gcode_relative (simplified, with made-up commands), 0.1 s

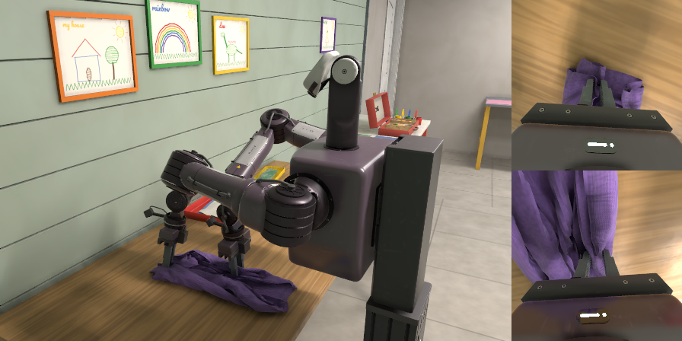R 378 -48 805, 0 -14 -99, 1 -99 14, 24. L 585 39 808, 10 21 -97, 32 -93 -17, 14. Base. Camera -254 885 1486, 49 -81 -31, -85 -52 0

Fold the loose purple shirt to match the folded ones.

T1 G91 G1 X0.5 Y0.8 Z8.7 A0.9 B0.0 C0.0 S24.0
T2 G91 G1 X0.9 Y-2.3 Z1.1 A-1.4 B0.1 C0.0 S13.7
